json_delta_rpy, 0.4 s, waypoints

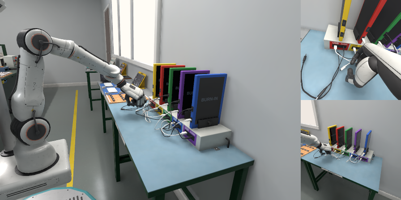R 636 185 52, 15 23 -96, 84 -55 0, 6, tips 24 47 155, 25 87 157, 9 62 105, -14 57 94, -31 55 84. Base. Camera 187 -812 452, 47 83 -30, 88 -48 2

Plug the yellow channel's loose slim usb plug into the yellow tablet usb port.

{"arm": {"position": {"x": 10.7, "y": 9.5, "z": 1.1}, "rotation": {"roll": -4.7, "pitch": 10.4, "yaw": 22.4}, "thumb": {"thumb_x": 0.0, "thumb_y": -0.2, "thumb_z": 0.0}, "index": {"index_x": -0.7, "index_y": -0.4, "index_z": -0.4}, "middle": {"middle_x": -0.1, "middle_y": 0.4, "middle_z": -0.6}, "ring": {"ring_x": 0.0, "ring_y": 0.4, "ring_z": -0.6}, "little": {"little_x": 0.4, "little_y": 0.0, "little_z": 0.0}}}
